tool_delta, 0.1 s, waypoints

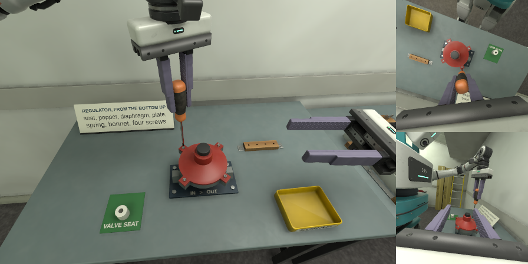R 201 250 224, -100 0 0, 0 0 100, 70. L -43 236 320, 0 100 0, -85 0 -53, 29. Base. Head 0 46. Camera 490, 0 72 70, 100 0 0

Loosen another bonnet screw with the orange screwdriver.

R501500500500500500500 L500500500500500583471 B500500500 E499500
